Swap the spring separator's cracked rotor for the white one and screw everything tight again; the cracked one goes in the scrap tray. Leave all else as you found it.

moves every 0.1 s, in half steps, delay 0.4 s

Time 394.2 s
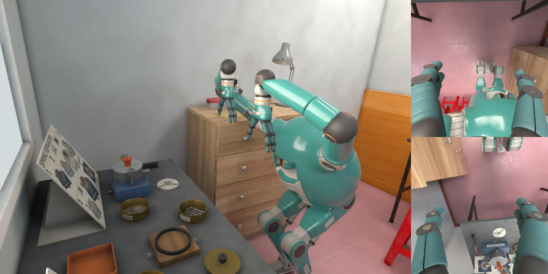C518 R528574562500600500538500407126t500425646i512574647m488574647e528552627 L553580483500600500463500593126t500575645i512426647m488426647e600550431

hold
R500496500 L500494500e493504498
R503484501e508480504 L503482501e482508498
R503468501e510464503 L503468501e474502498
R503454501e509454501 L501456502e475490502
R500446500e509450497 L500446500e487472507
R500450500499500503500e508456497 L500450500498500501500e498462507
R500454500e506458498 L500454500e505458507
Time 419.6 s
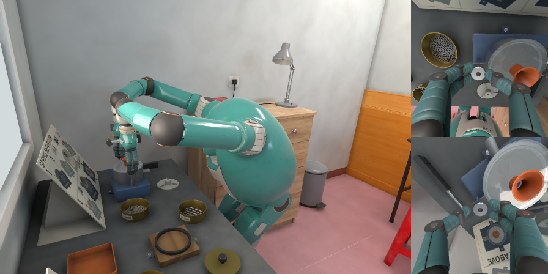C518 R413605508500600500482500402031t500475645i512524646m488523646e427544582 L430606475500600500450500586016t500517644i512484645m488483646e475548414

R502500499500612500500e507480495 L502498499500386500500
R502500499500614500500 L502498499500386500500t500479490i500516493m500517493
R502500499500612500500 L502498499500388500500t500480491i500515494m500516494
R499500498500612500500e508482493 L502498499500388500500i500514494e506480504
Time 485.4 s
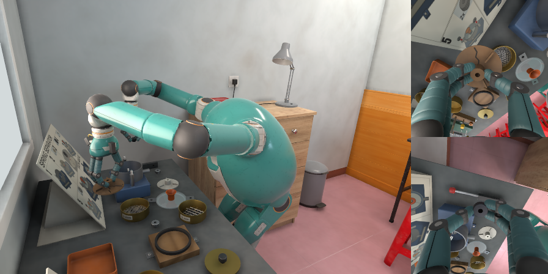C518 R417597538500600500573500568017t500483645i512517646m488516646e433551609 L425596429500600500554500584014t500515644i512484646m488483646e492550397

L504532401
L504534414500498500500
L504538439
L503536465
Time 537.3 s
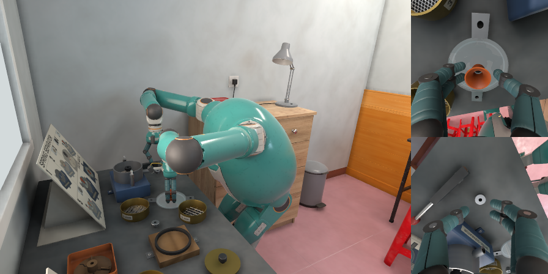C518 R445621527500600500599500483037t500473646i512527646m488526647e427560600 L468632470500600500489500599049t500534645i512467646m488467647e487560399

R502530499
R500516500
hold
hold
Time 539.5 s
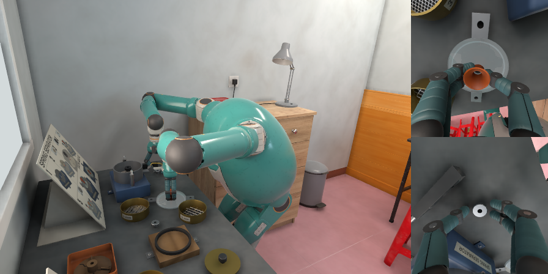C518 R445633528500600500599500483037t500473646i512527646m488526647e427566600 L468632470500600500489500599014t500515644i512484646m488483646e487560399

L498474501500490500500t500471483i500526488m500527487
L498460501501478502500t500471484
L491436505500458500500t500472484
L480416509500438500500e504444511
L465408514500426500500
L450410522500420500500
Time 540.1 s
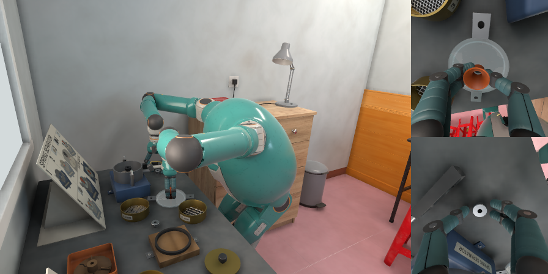C518 R445633528500600500599500483037t500473646i512527646m488526647e427566600 L468629470500600500486500599014t500515644i512484646m488483646e487558399

L438418528500418500500
L426428532500420500500
L417440535500420500500e465460557
L412450539500420500500
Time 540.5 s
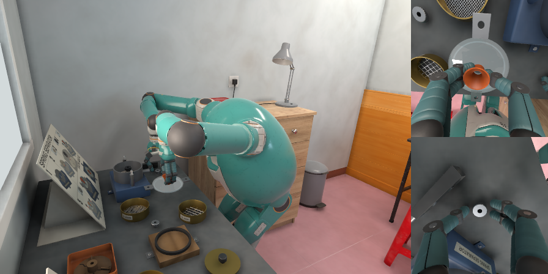C518 R445633528500600500599500483037t500473646i512527646m488526647e427566600 L464613472500600500447500585014t500515644i512484646m488483646e488548401

L406462541500418500500
L404478542500420500500
L409496538499424503500
L420510532499432503500
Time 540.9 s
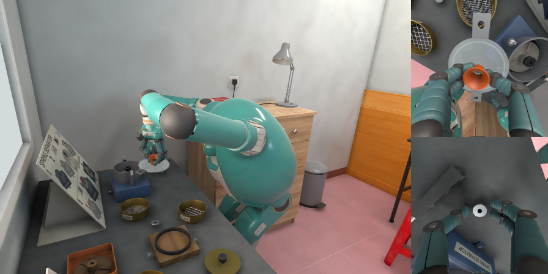C518 R445633528500600500599500483037t500473646i512527646m488526647e427566600 L449597479500600500408500540014t500515644i512484646m488483646e481540411

L446524521501450502500
L474532511501468502500
L491524503501484502500
hold
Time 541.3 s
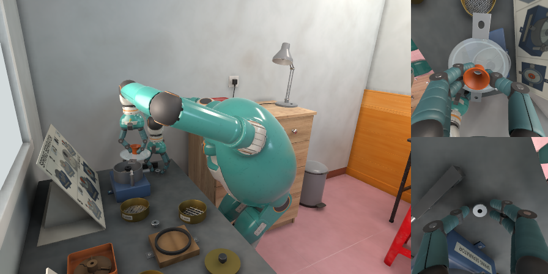C518 R445633528500600500599500483037t500473646i512527646m488526647e427566600 L429592488501600500402501482014t500515644i512484646m488483646e472536426

hold
L500498500500500500500
hold
Lt500472485
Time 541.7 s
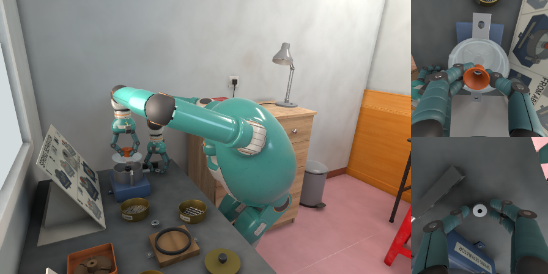C518 R445633528500600500599500483037t500473646i512527646m488526647e427566600 L422597491500600500410500457014t500515644i512484646m488483646e468539432

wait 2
L500512500502498495500
L499522498504496492500
L499526498504496492500
L500520500t500473486i500525488
L500514500502500499500
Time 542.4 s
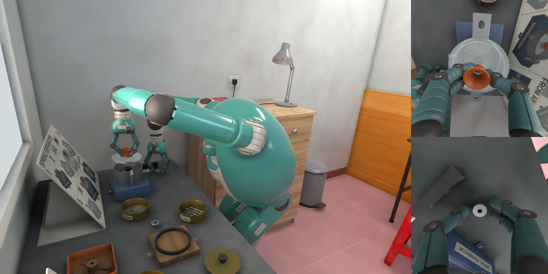C518 R445633528500600500599500483037t500473646i512527646m488526647e427566600 L422597491500600501410501456014t500515644i512484646m488483646e468539432

L500512500502500499500
L500512500
L500510500
L500506500e501496502
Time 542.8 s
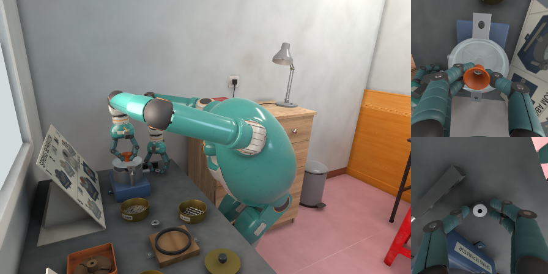C518 R445633528500600500599500483037t500473646i512527646m488526647e427566600 L422602491505600503411506454014t500515644i512484646m488483646e467542432

hold
hold
hold
L500510500
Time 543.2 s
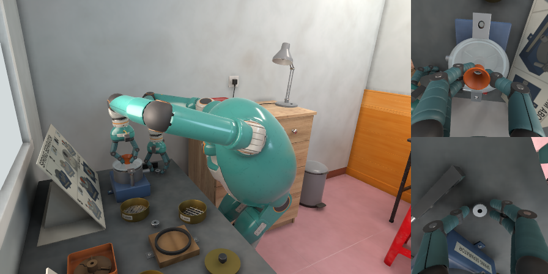C518 R445633528500600500599500483037t500473646i512527646m488526647e427566600 L422605491505600504411506454014t500515644i512484646m488483646e467544431

L500520500
L500518500
hold
hold
Rt500509500i500493500m500492500 Lt500486494i500513495m500514495
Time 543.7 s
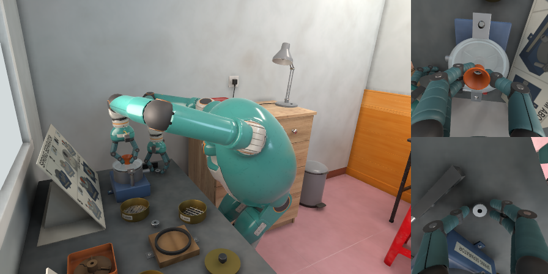C518 R445633528500600500599500483037t500473646i512527646m488526647e427566600 L422605491505600504411506454014t500515644i512484646m488483646e467543432

Rt500511500i500489500m500488500 Lt500500501i500501500m500501500
Rt500507500i500489500 Lt500501500i500499500m500499500
R498500501t500505500i500496500m500495500 Lt500503500i500498500m500498500
Rt500501499i500501500m500498499 Lt500503500i500497500m500497500
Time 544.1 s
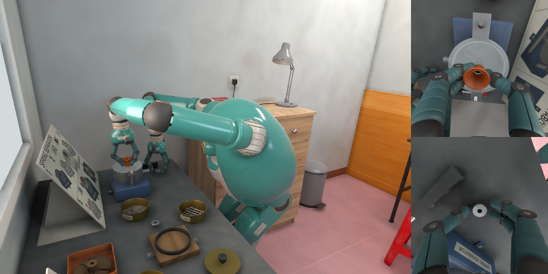C518 R445633528500600500599500483037t500473646i512527646m488526647e427566600 L422607491505600504411506454014t500515644i512484646m488483646e467544431

Rt500517493i500490496m500488495 Lt500509501i500492500m500492500
Rt500530485i500479491m500477490 Lt500518501i500484500m500484500
Rt500534481i500474488m500472487 Lt500521501i500486500m500487500
Rt500531482i500476489 Lt500521501i500492500m500492500
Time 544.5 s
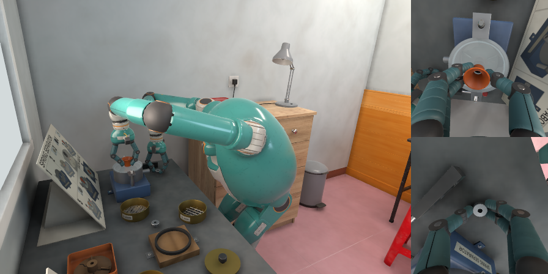C518 R445633528500600500599500483021t500480646i512518647m488518647e427566600 L422607491505600504411506454019t500517644i512481646m488481647e467544431

R499498498500498500500t500529484i500477490m500473488 L499504498t500516501m500498500
R495480498500492500500t500527485i500479491m500474488 L499494498t500512501
R487456492500480500500 L499480498
R470434481500458500500t500526486m500475489 L502454493500496500500t500499501
